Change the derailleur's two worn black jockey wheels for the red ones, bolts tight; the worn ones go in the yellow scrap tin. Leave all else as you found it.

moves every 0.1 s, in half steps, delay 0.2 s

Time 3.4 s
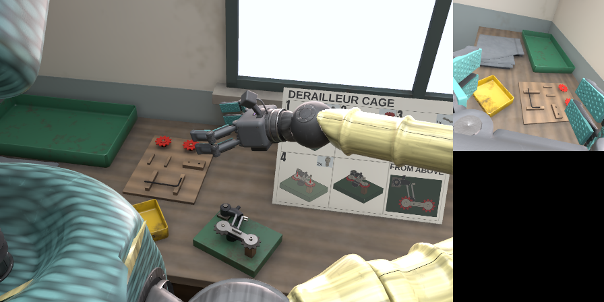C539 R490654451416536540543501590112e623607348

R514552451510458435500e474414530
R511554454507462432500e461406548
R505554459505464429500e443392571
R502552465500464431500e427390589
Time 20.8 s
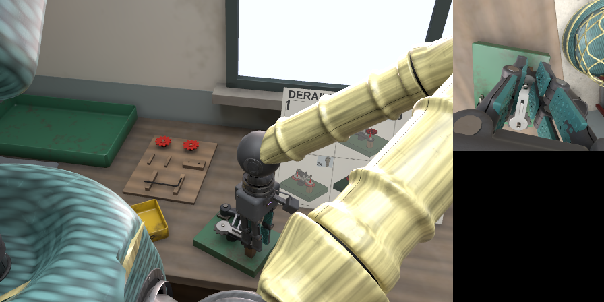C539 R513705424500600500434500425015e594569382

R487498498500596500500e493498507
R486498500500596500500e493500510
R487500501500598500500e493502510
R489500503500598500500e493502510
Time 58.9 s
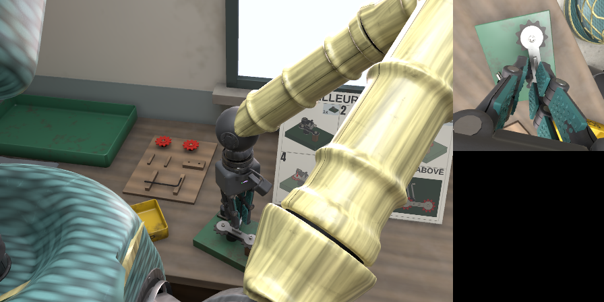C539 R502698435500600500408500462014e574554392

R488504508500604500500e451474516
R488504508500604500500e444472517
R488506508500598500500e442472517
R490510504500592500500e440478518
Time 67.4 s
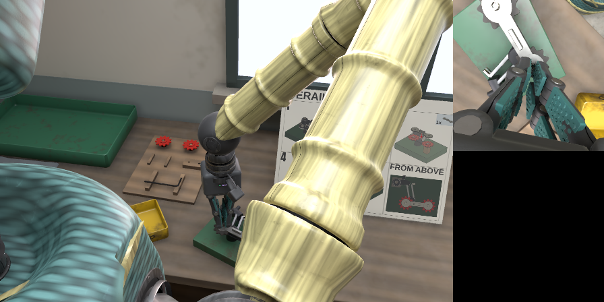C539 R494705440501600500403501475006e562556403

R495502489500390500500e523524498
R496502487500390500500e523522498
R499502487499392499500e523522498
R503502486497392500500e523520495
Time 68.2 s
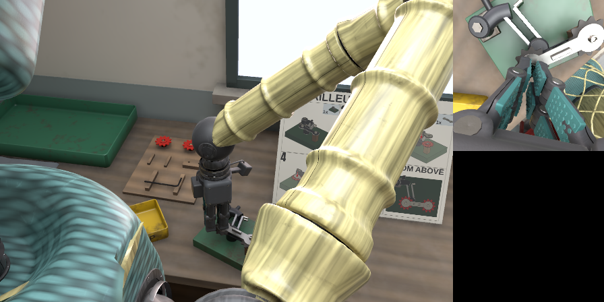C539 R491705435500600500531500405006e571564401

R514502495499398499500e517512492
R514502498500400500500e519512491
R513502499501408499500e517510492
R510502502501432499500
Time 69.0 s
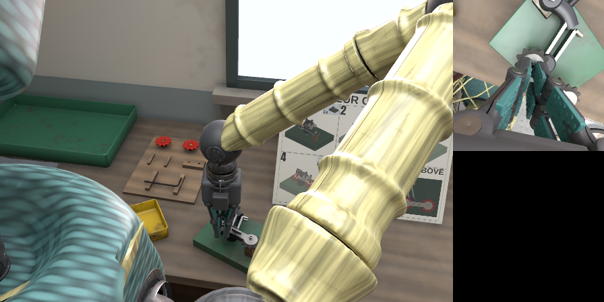C539 R495705433500600500600500491006e578568398

hold
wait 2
R500500500500500500510
R500500500500500500508
hold
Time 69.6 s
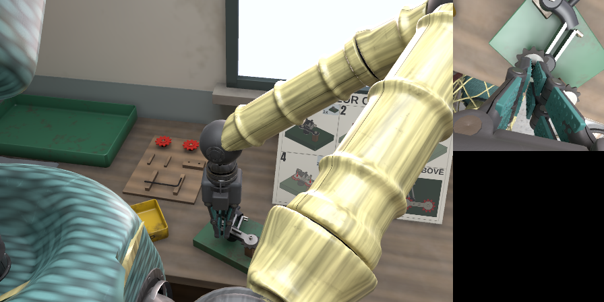C539 R495705433499600500600501491006e579568398

hold
hold
R496500501501522499500
R493500504500556497500
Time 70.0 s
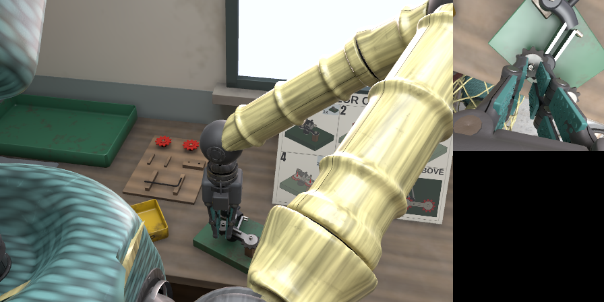C539 R495705433499600500600501491015e579568398

R490500507499582499500e484494509
R488500508500594500500e488496508
R491500508500600500500e484492509
R493498510501602499500e483488508
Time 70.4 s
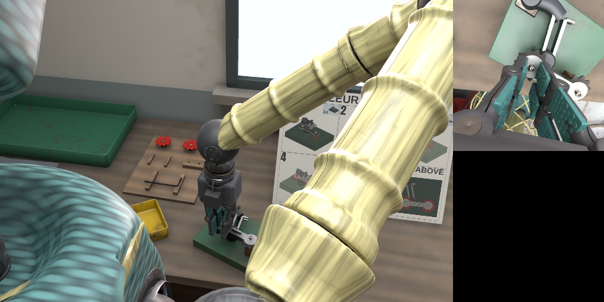C539 R493705434500600500589500455015e576567399

R493500510501602499500e481488507
R495500510500602500500e481488507
R500500511500604500500e483486505
R501500513500606500500e480486505
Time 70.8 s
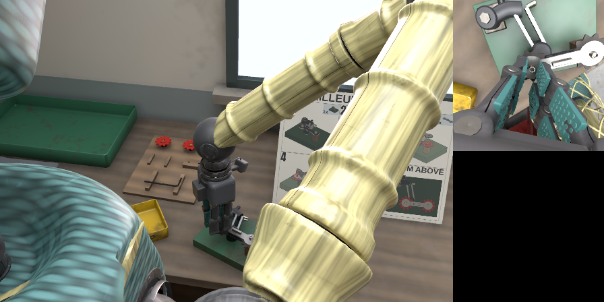C539 R492705435500600500542500409015e572565401

R503500511500606500500e482484504
R505498511500606500500e482482501
R508498509500606500500e480480499
R510500507500606500500e480480499
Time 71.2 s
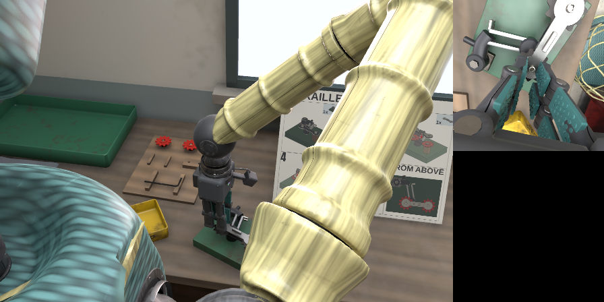C539 R492705438500600500454500411015e568561402

R510500505501604499500e479478501
R511498503499604499500e477476499
R513498499500606500500e473472498
R511500497500606500500e468470498
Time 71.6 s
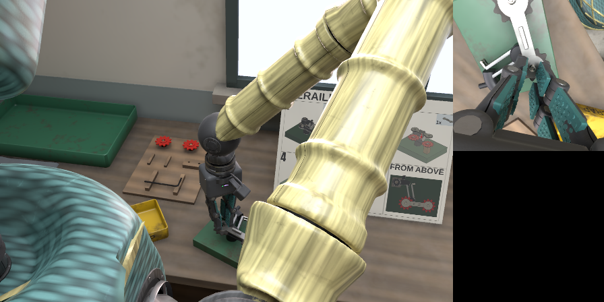C539 R494705440500600501404500472015e564557402

R510500496500606500500e463468499
R510500493499604499500e458466499
R509498492499594499500e455466499
R506500492501582499485e456470500
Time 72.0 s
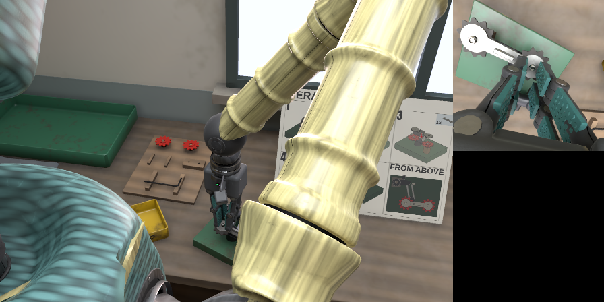C539 R497705440500600500414500551015e557550402

R504500496501550499500e472482502
R501500499500518500500
hold
R500500500500496500500
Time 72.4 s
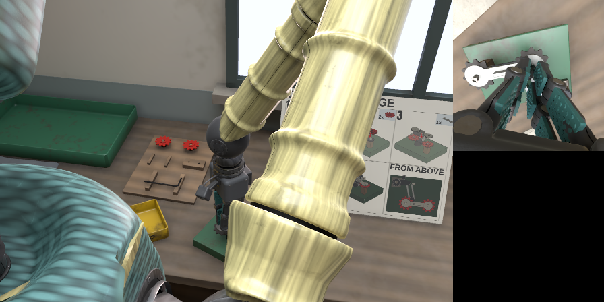C539 R498705438500600500456500590007e548544402

R497500503500468500500
R496500507500434500500e535524500
R493500507500412500500e550534500
R490500507500400500500e550538500
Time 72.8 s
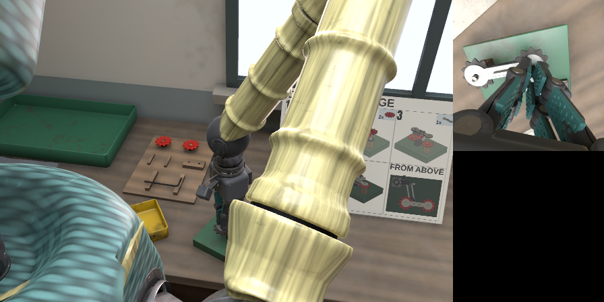C539 R498705438500600500449500586006e549545402

R487500504500394500500e544536500
R487500501500394503500e538534500
R487502498500394503500e534532501
R487502495499392501500e530530502
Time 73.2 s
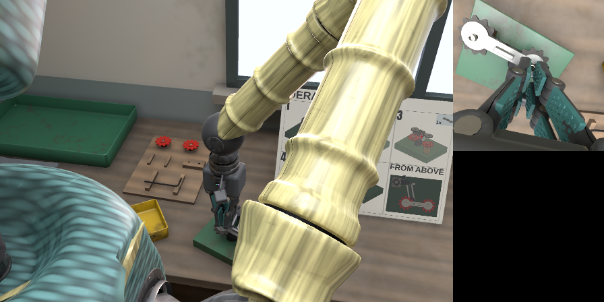C539 R496705440501600500408501540006e559552402

R489502494499392501500e527528502
R492502491499394501500e527526499
R493502490500394500500e524524499
R495502489500392500500e523522498
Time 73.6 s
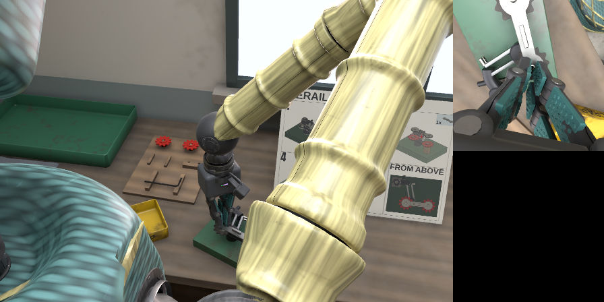C539 R493705440500600500413500451006e565558403

R497502489499394501500e521520496
R502502487499394501500e523518495
R503502486500394500500e520518495
R506502489499394499500e520516495
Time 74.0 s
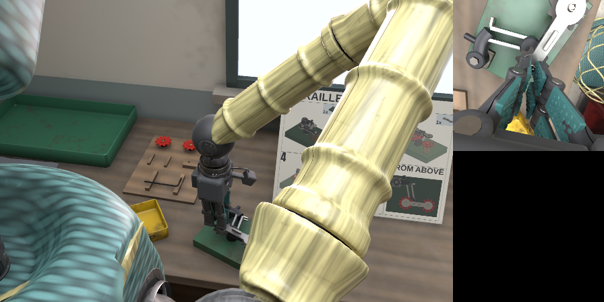C539 R491705438500600501466501406006e569562402

R507502490499396499500e519514493
R509502492500398500500e516512493
R510502493500398500500e517510492
R511502495500400500500e519512491
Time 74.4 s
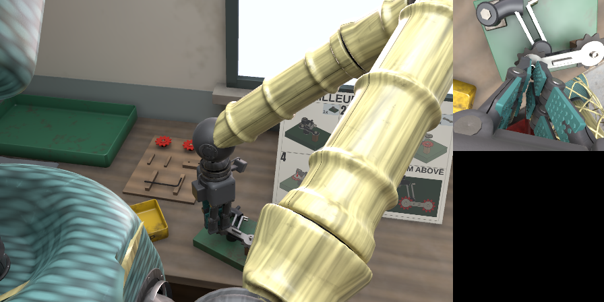C539 R492704435500600500552500415006e573566401

R511502497500408500500e517512492
R510502499499424499500e511508495
R506502503499456499500
hold
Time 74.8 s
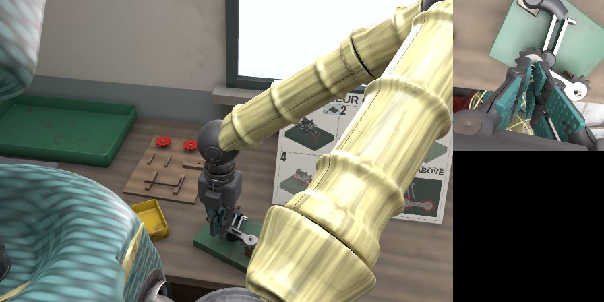C539 R494704433500600500596500473006e578568399

R500502503
hold
R500500500
hold
hold
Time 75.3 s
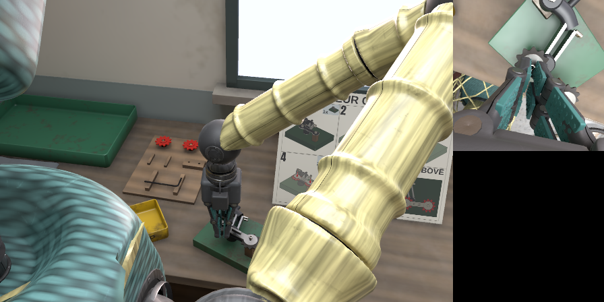C539 R495704433500600500600500492006e578568398

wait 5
R500500500500500500510
R500500500500500500508
hold
hold
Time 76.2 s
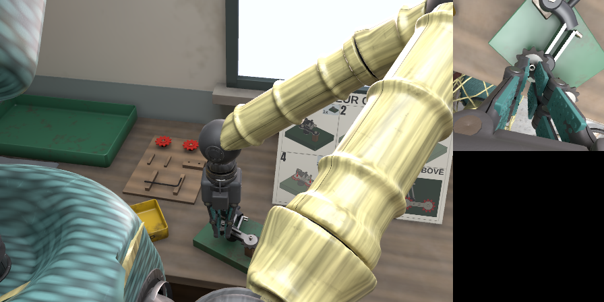C539 R495704433500600500600500492011e578568398

hold
R496500501500524500500
R491500503500558500500e490496507
R491500505501582499500e487494507
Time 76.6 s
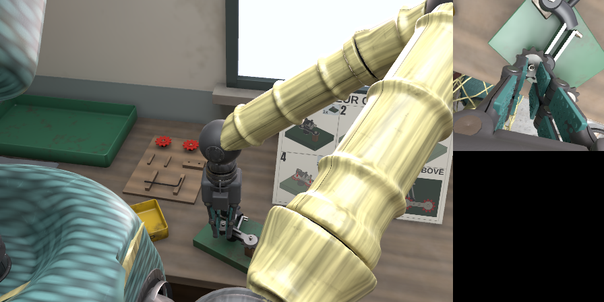C539 R495704433500600500600500492015e578568398

R490500507501594499500e481490509
R490500507500600500500e481490509
R491500508500602500500e483490508
R494500511500602500500e483490508
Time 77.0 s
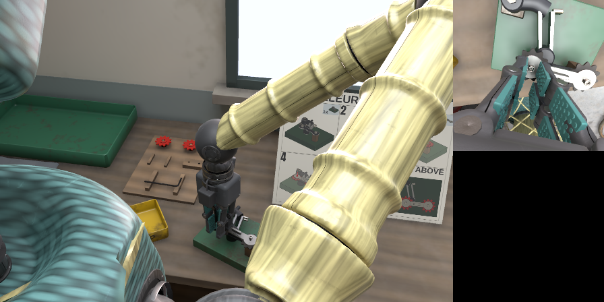C539 R493705434500600500573500432015e575567400

R497500511500602500500e481488507
R500500511500604500500e480486505
R500500511500606500500e482486504
R503498511500606500500e482484504
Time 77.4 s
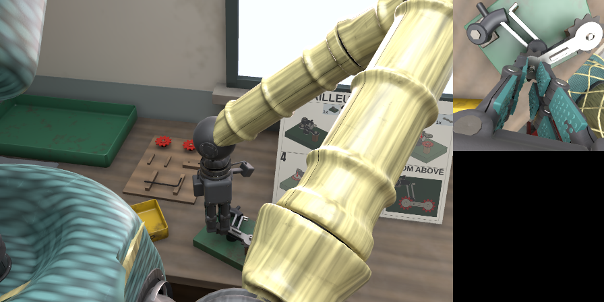C539 R492705436500600500513500401015e571564401

R505500511501606499500e483482502
R507500510501606499500e482482501
R510500507500606500500e480480499
R513498505500606500500e479476498
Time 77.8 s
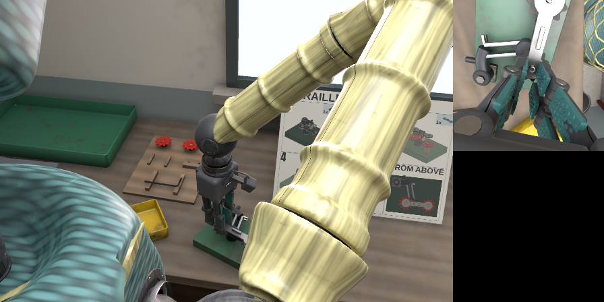C539 R492705439500600501429500429015e567560402

R511498503500604500500e476474498
R511500500500604500500e472472499
R511500497499606499500e469470499
R511498495500606500500e463468499
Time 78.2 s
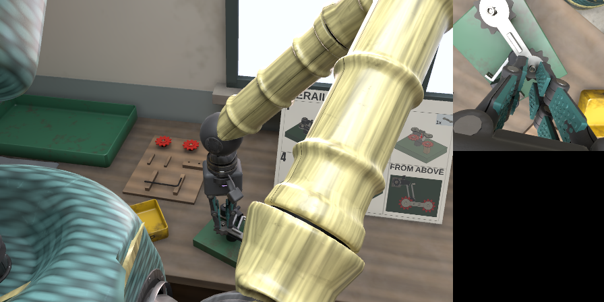C539 R495705440500600500400500502015e562555402

R510500493500604500500e458466499
R507498493500596500500e455466499
R506498492500582500485e456472500
R504498496500550500500e473482501
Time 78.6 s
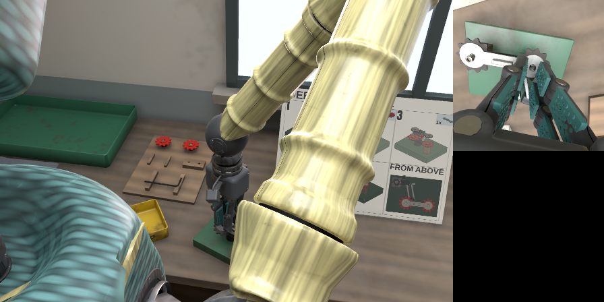C539 R497705439500600500426500567015e554548402

hold
R500500500499502499500
R500500500499496499500
R497500503500468500500e520514501
